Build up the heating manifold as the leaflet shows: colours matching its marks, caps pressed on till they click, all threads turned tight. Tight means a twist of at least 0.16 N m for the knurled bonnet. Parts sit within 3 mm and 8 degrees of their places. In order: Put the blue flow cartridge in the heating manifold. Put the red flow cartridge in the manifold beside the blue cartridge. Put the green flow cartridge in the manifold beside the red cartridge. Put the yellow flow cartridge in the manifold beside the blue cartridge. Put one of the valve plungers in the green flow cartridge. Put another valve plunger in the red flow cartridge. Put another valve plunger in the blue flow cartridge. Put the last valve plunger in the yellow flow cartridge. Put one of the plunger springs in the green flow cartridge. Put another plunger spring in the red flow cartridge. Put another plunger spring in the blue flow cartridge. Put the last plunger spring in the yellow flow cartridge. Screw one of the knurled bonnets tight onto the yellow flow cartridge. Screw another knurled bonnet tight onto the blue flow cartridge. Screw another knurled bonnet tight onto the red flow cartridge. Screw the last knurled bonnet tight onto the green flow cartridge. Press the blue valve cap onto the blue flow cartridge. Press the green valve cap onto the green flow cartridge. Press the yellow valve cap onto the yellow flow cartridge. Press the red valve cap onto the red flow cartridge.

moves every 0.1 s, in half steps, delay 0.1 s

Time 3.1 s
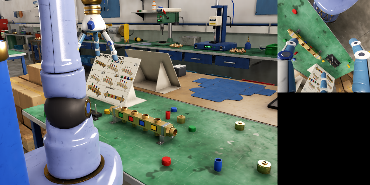C517 R459535481501600500409501542142t500418647i571541647m429541647e454469400

hold
R509510496t500506500i495497500m505497500
R521524491t500512500i490494500m510494500
R539536483500506500500t500511500i490494500m510494500
R557544474500512500500t500509499i491495499m509495499
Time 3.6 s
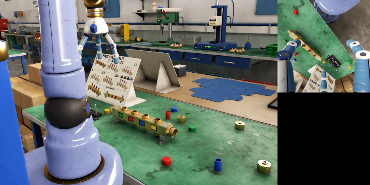C517 R462538480501600500410500543129t500427647i563536647m437536647e454469399

R573548467500518500500t500506500i491495500m509495500
R582552463500518500500t500505500i490495500m510495500
R588554459501518498500t500506500i490494500m510494500
R591554458501520498500t500507500i490494500m510494500
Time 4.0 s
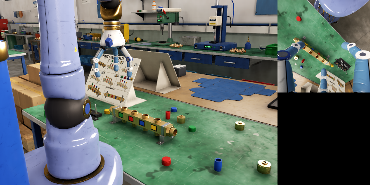C517 R479549472500600500416500554106t500436647i551530647m449530647e454469397

R588552459498520499500t500508500i490494500m510494500
R590554460498518499500t500508500i490494500m510494500
R591556458499518497500t500508500i490494500m510494500
R591556458501520498500t500508500i490494500m510494500
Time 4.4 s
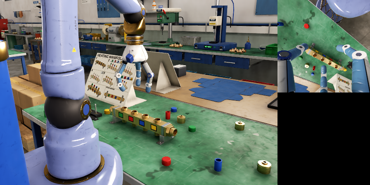C517 R498562463499600500424500565081t500446647i539523647m461523647e457469399

R590554460501520498500t500508500i489494500m511494500
R590554460499518497500t500511500i489494500m511494500
R590554460499518497500t500512500i495497500m505497500
R591554458499520497500t500512500i495497500m505497500
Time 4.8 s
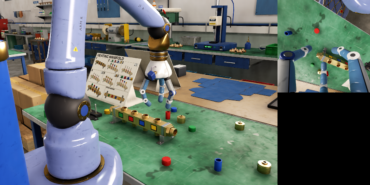C517 R518574454499600500434499575054t500458647i527516647m473516647e463471407

R591556458499520497500t500512500
R593556459499518497500t500504499i492496498m508496498
R592556461499518497500t500514495i481489491m519489491
R592554461501520498500t500502500i499500500m501500500
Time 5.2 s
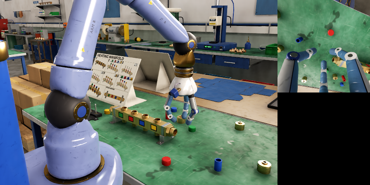C517 R537586445499600500445500584036t500470646i520512646m480512646e475475418

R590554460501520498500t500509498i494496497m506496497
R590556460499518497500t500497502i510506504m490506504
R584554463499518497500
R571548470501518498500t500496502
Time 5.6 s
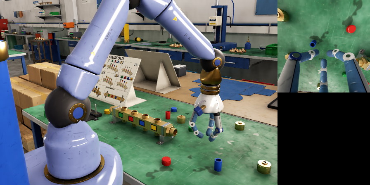C517 R557598436499600499458500591028t500476645i518510645m482510645e492484425

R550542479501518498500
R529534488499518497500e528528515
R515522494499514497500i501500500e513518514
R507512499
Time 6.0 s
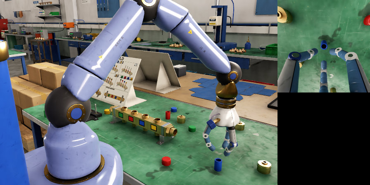C517 R566606432499600499471500596037t500473647i523514646m477514646e503492427

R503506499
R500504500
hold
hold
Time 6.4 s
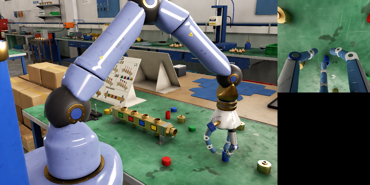C517 R567608432500600500472500596038t500473647i523513646m477514646e504494428

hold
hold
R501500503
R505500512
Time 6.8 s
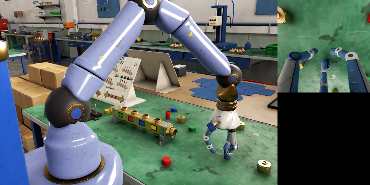C517 R567608432500600500472500596038t500473647i523513646m477514646e504494428

R513500523
R519502533
R521502537
R516502529
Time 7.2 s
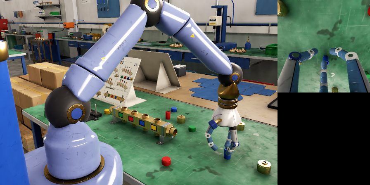C517 R570608437500600499472500596038t500473647i523513646m477514646e505496430

R512500520
R507500513
R503500506
hold
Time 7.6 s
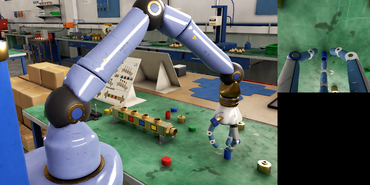C517 R572608441500600499472500596038t500473647i523513646m477514646e506499433

hold
hold
R511498513
R521498525
R520500527
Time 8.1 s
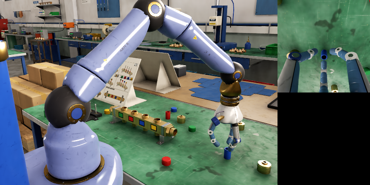C517 R574608443500600500472500596038t500473647i523513646m477514646e507499433

R515498522
R511498513
R506500506
hold
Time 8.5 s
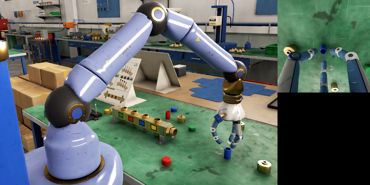C517 R577608447500600499472501596038t500473647i523513646m477514646e509503435

R502498501
hold
R500500500
hold
hold
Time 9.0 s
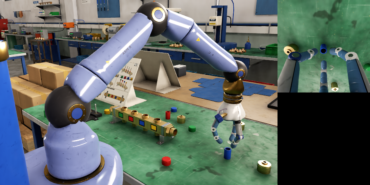C517 R577608447500600500472500596038t500473647i523513646m477514646e509503435

R500516500
R501532498
R501534498502502501500
R500526500
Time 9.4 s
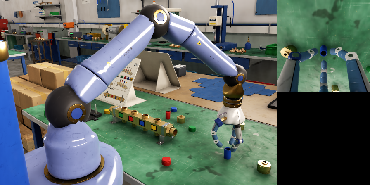C517 R577612447500600500472500596038t500473647i523513646m477514646e510504435

R498514499
R499508497
R501504498
hold
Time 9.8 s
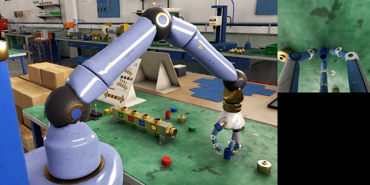C517 R577615447500600500473500596038t500473647i523513646m477514646e512506435

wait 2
R500498500t500505500i496498500m504497500
R500496500
Rt500505500i496498500m504497500
R500500500t500505500i496498500m504498500
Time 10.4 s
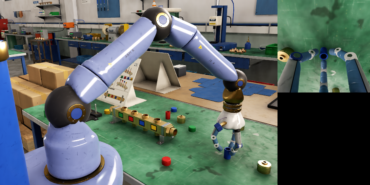C517 R577615447500600500473500596031t500477647i521512647m480512647e512506435

Rt500505500i496498500m504498500
Rt500505500i496497500m504498500
Rt500505500i496497500m504497500
Rt500501499i499499499m501499499
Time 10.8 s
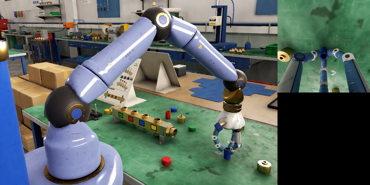C517 R577615447500600500473500596022t500482647i517510647m483510647e512506435

Rt500506497i493496496m507496496
Rt500511495i487493493m513492493
Rt500514493i484491491m517490490
R500498500m516491491
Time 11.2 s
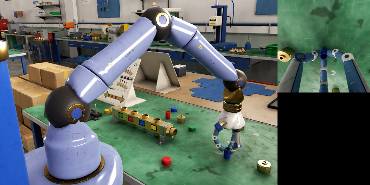C517 R577615447500600500473500596019t500484647i515509646m485509646e512506435

R498488504t500512494
R494478511
R486472526
R475470546e469484524
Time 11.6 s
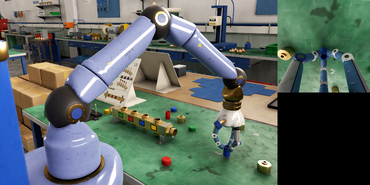C517 R577613448500600500473500596018t500484646i515509646m485509646e510505435

R465470565
R456472581500498500500
R451474590
R449476593
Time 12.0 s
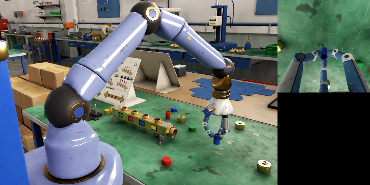C517 R569607461500600500473500596018t500484646i515509646m485509646e503502441

R448476595
R448476592
R438476585500500500500
R426476574
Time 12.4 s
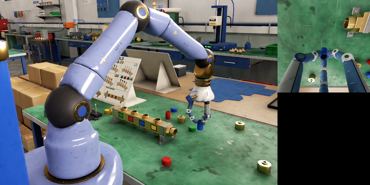C517 R558601482500600500472500596018t500484646i515509646m485509646e495501448

R414474558
R405474544e435472506
R399474534
R395476530
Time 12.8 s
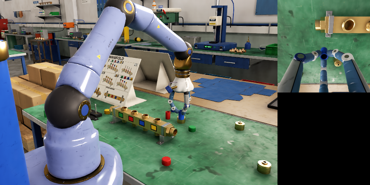C517 R540596495501600500472500596018t500484646i515509646m485509646e482496451

R396476528
R399476527
R409480526
R423488520
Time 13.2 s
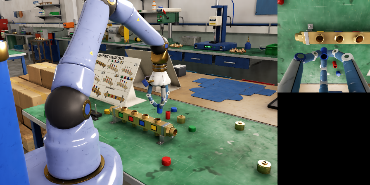C517 R517591502501600501472500596018t500484646i515509646m485509646e469489448

R447502514i486490492m517492491
R467510510
R484512505499500502500
R495508502
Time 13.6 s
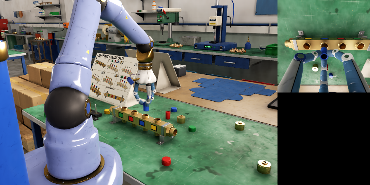C517 R505590505501600500472500596018t500484646i515509646m485509646e463488448

R500504500
hold
hold
R500502500
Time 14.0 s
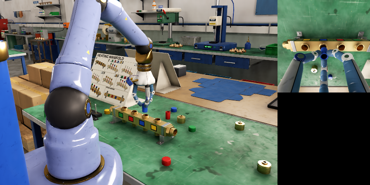C517 R504592505500600500472500596018t500484646i515509646m485509646e463488448

R502504496m516490491
R503508495t500510495i487492493m513492492
R502510496m513492493
R501510498
